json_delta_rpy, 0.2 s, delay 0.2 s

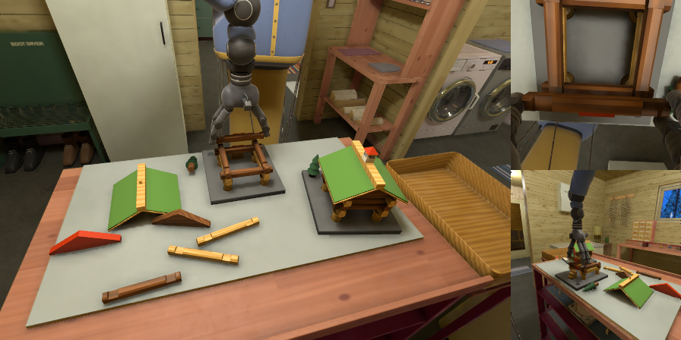R 575 -53 148, -2 -1 -100, 27 -96 0, 152, tips 0 -91 177, 15 91 178, -15 82 179. Base. Camera 1296 -7 617, -76 1 -65, -2 100 5

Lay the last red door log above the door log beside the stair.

{"arm": {"position": {"x": 0.5, "y": -0.6, "z": -3.3}, "rotation": {"roll": 0.2, "pitch": -0.4, "yaw": 0.0}, "grip": 0.92}}
